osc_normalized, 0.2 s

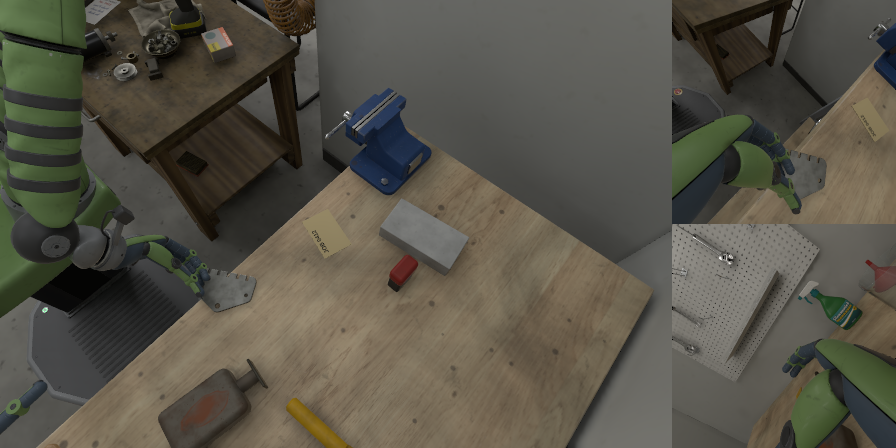R 601 18 224, 31 95 -2, 95 -31 -2, 118, tips 15 -28 141, 23 110 144, 6 110 144. L 487 261 57, 77 17 -62, 61 -47 64, 26, tips 15 -21 147, 23 -61 144, 6 -62 144. Camera 839 259 748, -32 34 -88, 73 68 0

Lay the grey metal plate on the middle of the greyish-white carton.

[0.000, 0.000, 0.000, 0.000, 0.000, 0.000, -1.00, 0.000, 0.000, 0.000, 0.000, 0.000, 0.000, 0.000, 0.000, 0.000, -0.061, -0.031, -0.018, -0.143, -0.117, 0.285, 0.57, 0.000, 0.000, 0.000, 0.000, 0.000, 0.000, 0.000, 0.000, 0.000]
